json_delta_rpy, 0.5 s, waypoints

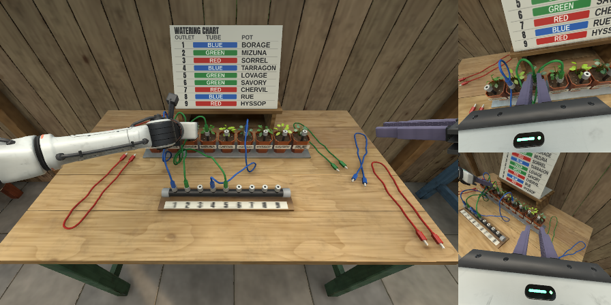R 513 -379 286, 70 45 -56, 54 -84 0, 24. L 702 158 145, 82 0 -57, 0 -100 0, 12. Base. Head 0 45. Camera 149 0 574, 70 0 -71, 0 -100 0

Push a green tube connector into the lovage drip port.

{"right": {"position": {"x": 1.6, "y": -0.2, "z": -1.0}, "rotation": {"roll": 0.0, "pitch": 0.1, "yaw": 0.0}}, "left": {"position": {"x": 0.1, "y": 0.1, "z": -1.8}, "rotation": {"roll": 0.0, "pitch": 0.8, "yaw": -0.1}, "grip": 0.00}}
